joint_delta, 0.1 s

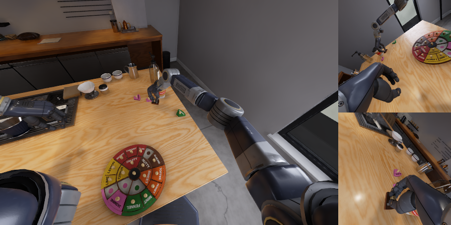R joints -9 78 -69 30 82 -56 -28, 649 118 1024, 0 0 -100, 51 86 0, 6, tips 15 35 124, 24 55 126, 6 57 125, -10 40 65, -21 39 58. L joints 98 84 -70 84 117 -96 -65, 348 460 1151, 0 -1 -100, -54 84 0, 15, tips 15 -32 125, 24 -62 126, 6 -62 125, -9 -40 66, -21 -39 59. Torso joints 673. Base. Camera 112 5 1531, 65 2 -76, 3 -100 0

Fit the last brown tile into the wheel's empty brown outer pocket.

R502499499505498500504497t500501500i500499500m500499500r500500500l500500500 Lt500500500i500500500m500500500r500500500l500500500 B500500500
